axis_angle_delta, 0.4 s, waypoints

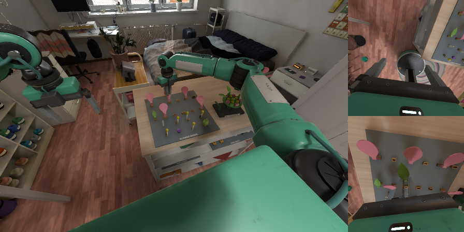R 707 -205 970, -4 -1 -100, 23 -97 0, 11. L 502 192 1143, 0 0 -100, 0 -100 0, 110. Base. Camera 138 -17 1447, 60 -24 -76, -36 -93 1

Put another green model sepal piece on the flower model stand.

right position: -6.2 -10.5 3.0; rotation: 0.00 -0.01 1.00 36.7; gripper: 0.8
left position: 0.0 -0.1 0.1; rotation: 0.81 -0.59 -0.06 0.1
base: 0.0 0.0 0.0
